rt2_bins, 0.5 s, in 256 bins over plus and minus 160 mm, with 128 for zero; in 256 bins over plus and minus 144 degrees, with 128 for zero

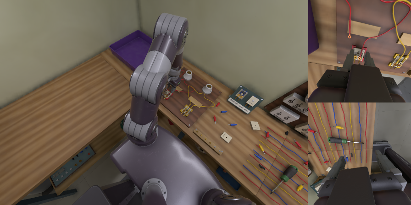R 347 -429 172, 1 0 -100, -99 -13 -1, 94. L 400 314 54, 0 0 -100, 2 -100 0, 34. Base. Camera -13 46 742, 34 34 -88, 71 -70 0

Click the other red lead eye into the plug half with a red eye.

0 128 128 128 128 128 128 0 187 158 129 128 128 131 212 128 128 128
